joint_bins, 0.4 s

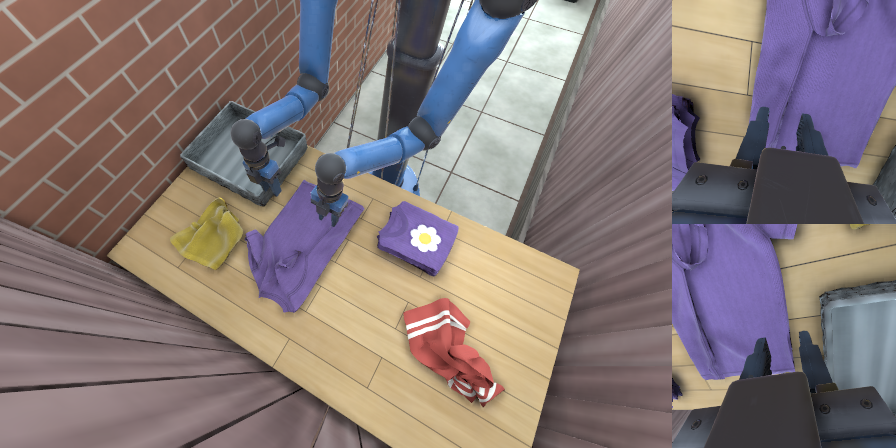R joints 0 9 104 9 -109 3, 493 -181 132, 7 14 -99, 1 -99 -14, 34. L joints -27 12 98 -4 -103 26, 488 26 122, 14 0 -99, 0 -100 0, 34. Torso joints 752. Base. Camera 816 274 977, -34 -23 -91, -51 86 -3

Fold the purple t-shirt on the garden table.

123 167 57 112 152 125 93 106 117 130 134 123 152 92 128 128 128 128
